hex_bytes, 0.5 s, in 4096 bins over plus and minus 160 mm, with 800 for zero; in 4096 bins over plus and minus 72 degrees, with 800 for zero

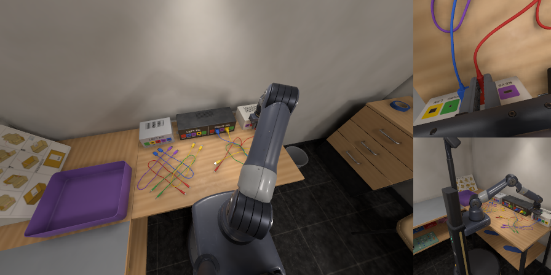R 330 714 633, -1 100 4, -98 0 -22, 10. Base. Head -12 53. Camera 770, 0 80 61, 100 0 0

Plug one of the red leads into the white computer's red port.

79A80A83D800800800FFF800800800800800
